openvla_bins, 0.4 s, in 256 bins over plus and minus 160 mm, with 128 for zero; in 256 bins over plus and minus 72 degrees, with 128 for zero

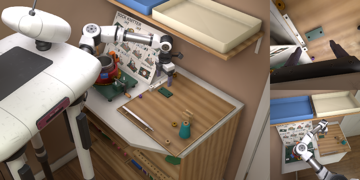R 154 -57 1687, 1 76 65, 51 56 -66, 90. Base. Camera 1179, -2 -75 -66

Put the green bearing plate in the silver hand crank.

136 161 156 127 117 119 208 128 128 128
